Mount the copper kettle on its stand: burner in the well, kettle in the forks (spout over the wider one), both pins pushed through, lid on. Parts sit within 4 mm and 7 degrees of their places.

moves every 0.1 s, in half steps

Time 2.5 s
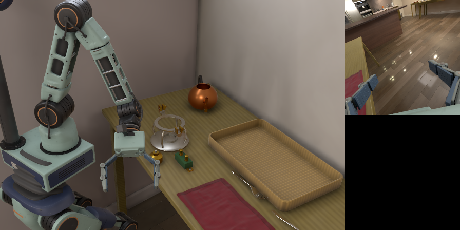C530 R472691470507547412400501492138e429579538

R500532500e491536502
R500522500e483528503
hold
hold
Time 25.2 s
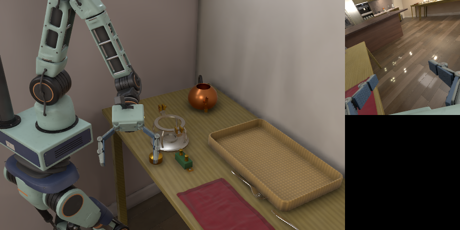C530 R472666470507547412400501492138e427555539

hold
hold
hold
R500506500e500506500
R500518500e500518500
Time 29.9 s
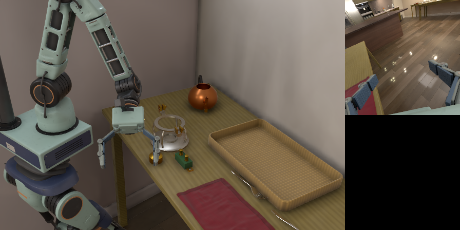C530 R472668470507547412400501492138e427558539

R500548500e504544499
R500552500e511546498
R500546500e504542499
R500542500e500542500
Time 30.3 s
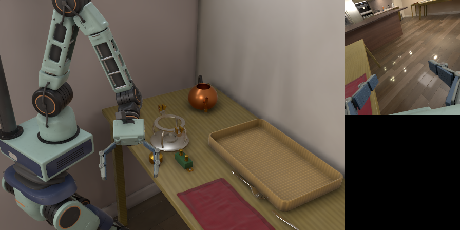C530 R472678470507547412400501492138e429568538

R500538500e496540501
R500540500e498540502
R500540500e498540500
R500542500e500542500
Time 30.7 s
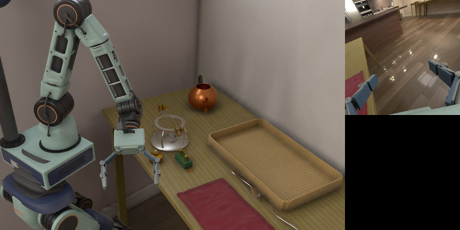C530 R472689470507547412400501492138e429577538

R500538500e498540502
R500532500e489536502
R498520500e483526503
hold
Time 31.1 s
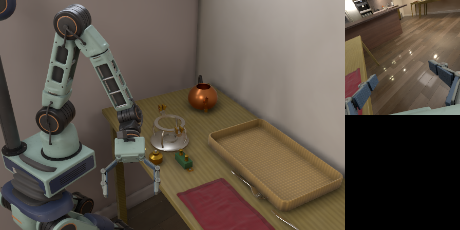C530 R472696470507547412400501492138e427585539

hold
hold
hold
hold
R500498500
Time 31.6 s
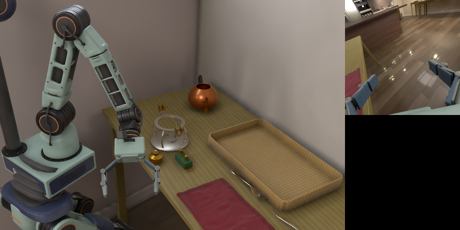C530 R472696470507547412400501492138e427585539

R500488500e500488500
R500474500e502472498
R502460500e500460500
R500450500e491456502
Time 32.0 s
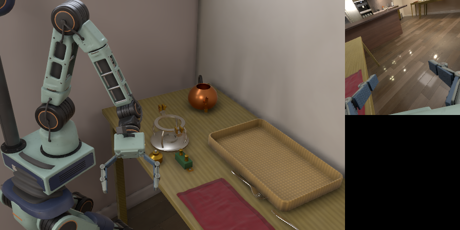C530 R472690470507547412400501492138e426579539

R500450500e489456502
R500456500e496458501
R500462500e502460500
R500460500e502460500
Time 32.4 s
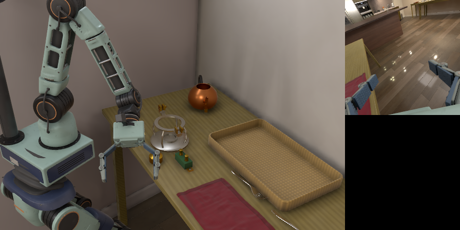C530 R472679470507547412400501492138e424570539

R500462500e502460498
R500462500e502460498
R500460500e502460500
R500460500e502460500
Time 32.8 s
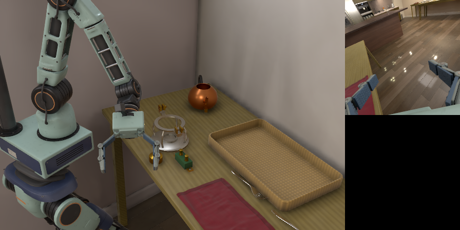C530 R472672470507547412400501492138e425561539

R500466500e509462498
R500478500e517470495
hold
hold
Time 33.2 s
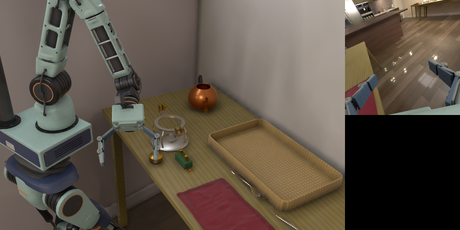C530 R472665470507547412400501493138e427554539

hold
hold
hold
R500502500
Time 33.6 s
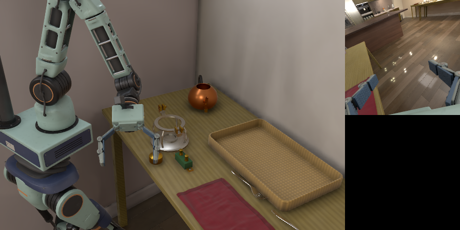C530 R472666470507547412400501492138e427555539

R500510500e500510500
R500524500e498524502
R500536500e498536502
R500546500e506544499
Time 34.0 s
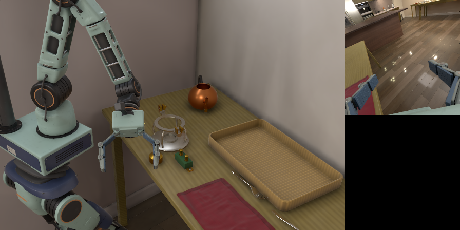C530 R472671470507547412400501492138e427560539

R500550500e511544498
R500548500e507544497
R500540500e498540500
R500542500e498542500
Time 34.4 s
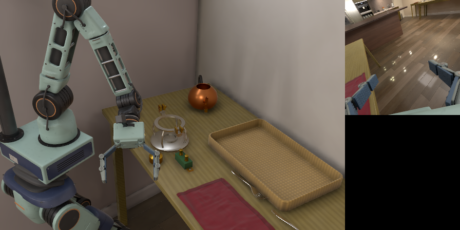C530 R472682470507547412400501492138e429569538

R500542500e498542500
R500540500e498542502
R500540500e498540502
R500540500e498540500
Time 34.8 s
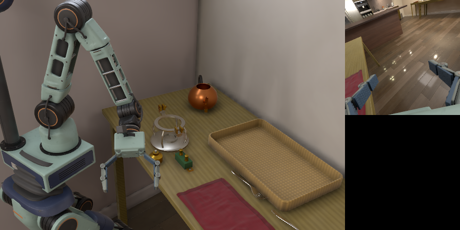C530 R472692470507547412400501492138e429579538

R500534500e491538502
R500520500e483530505
R500508500
hold
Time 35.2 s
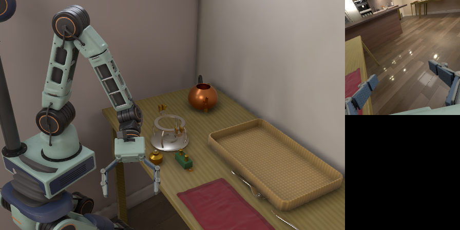C530 R472695470507547412400501492138e426585539

hold
hold
hold
R500498500
R500490500e500490500
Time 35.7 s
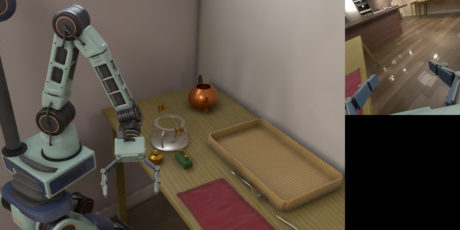C530 R472695470507547412400501492138e426585539

R500476500e502476498
R500464500e500462498
R500452500e494456501
R500448500e487454504
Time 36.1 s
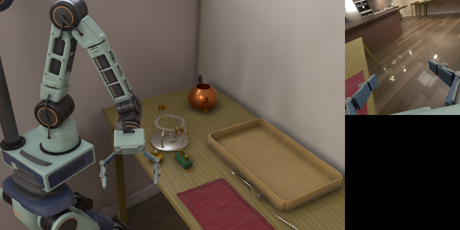C530 R472687470507547412400501492138e426577539

R500452500e493458503
R500460500e502460500
R500460500e502460500
R500462500e502460498
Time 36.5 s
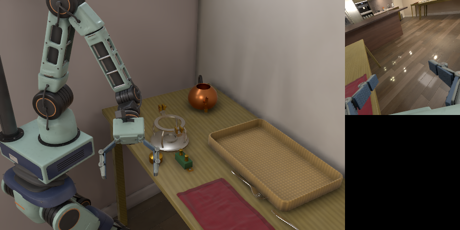C530 R472677470507547412400501492138e424568539

R500462500e502462498
R500464500e504462499
R500464502e504462501
R500466500e506462499
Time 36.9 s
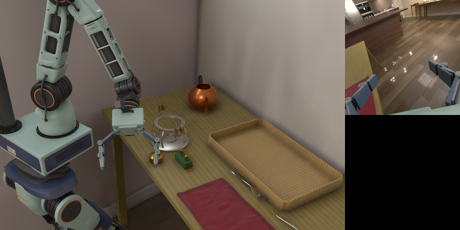C530 R472668470507547412400501492138e425559539

R500472500e515464497
hold
hold
hold
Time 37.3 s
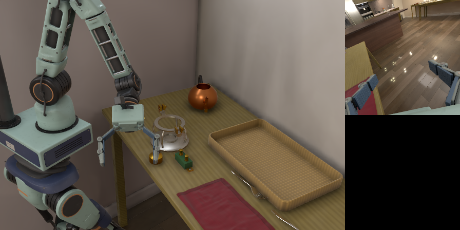C530 R472666470507547412400501492138e427555539

hold
hold
hold
R500506500e500506500
R500518500e500520500
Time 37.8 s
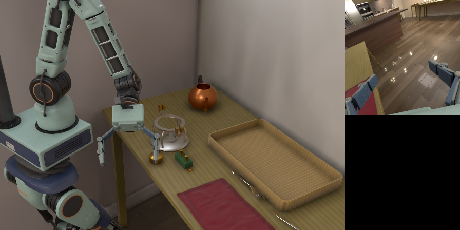C530 R472666470507547412400501492138e427555539

R500532500e500534500
R500544500e504542499
R500550500e511544498
R500550500e511544498
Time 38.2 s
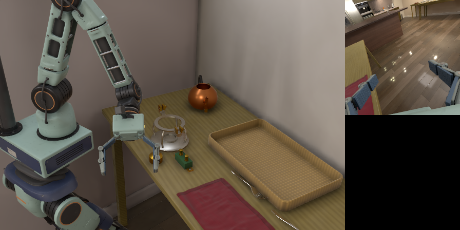C530 R472676470507547412400501492138e429564538

R500542500e502540498
R500538500e498540500
R500536500e496538501
R500538500e498538502
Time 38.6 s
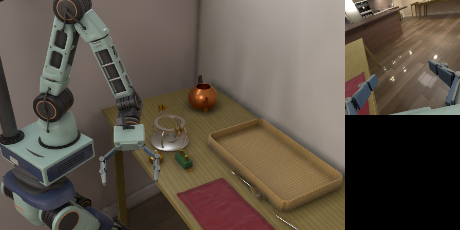C530 R472685470507547412400501492138e429573538

R500538500e498540500
R500538500e496540499
R500538500e494540501
R500530500e485538503
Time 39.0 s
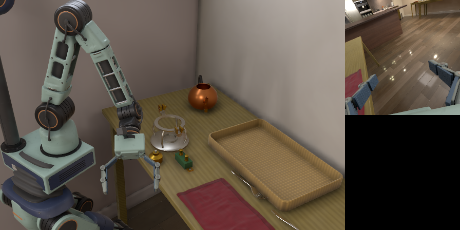C530 R472692470507547412400501492138e428582538

R500516500e485524503
hold
hold
R500502500
